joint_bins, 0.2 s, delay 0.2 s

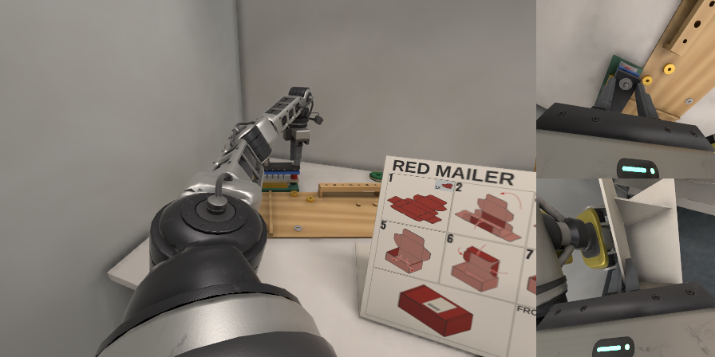R joints 130 50 -117 126 -31 74 -25, 242 -110 174, -46 35 -82, 87 0 -49, 3. L joints 76 75 -45 41 -118 107 -44, 347 696 118, 0 0 -100, -7 -100 0, 36. Torso joints 326. Base. Head 74 29. Camera 66 88 406, 25 84 -48, 96 -28 0

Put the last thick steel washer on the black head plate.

128 128 128 128 128 128 128 0 91 157 132 185 175 123 174 92 128 128 128 128 128 128
